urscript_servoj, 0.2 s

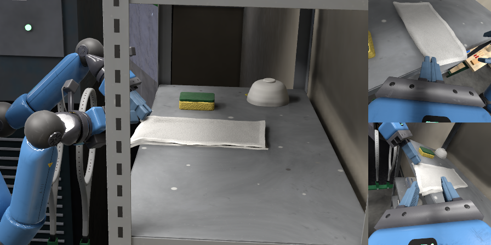R joints 73 21 142 80 -100 124, 381 -460 1425, 96 17 -21, 26 -75 60, 57. L joints -46 54 80 27 -84 157, 513 -373 1399, 16 -81 -56, -98 -19 0, 4. Torso joints 843. Camera -360 -1473 1885, 64 69 -34, 74 -67 2
servoj([1.2755, 0.3620, 2.4721, 1.3880, -1.7374, 2.1653]) # right
rq_move(101) # right
servoj([-0.7973, 0.9507, 1.4008, 0.4730, -1.4696, 2.7410]) # left
rq_move(244) # left
set_torso([0.843])

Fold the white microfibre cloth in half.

servoj([1.3009, 0.3258, 2.4609, 1.4359, -1.7173, 1.9689]) # right
rq_move(255) # left
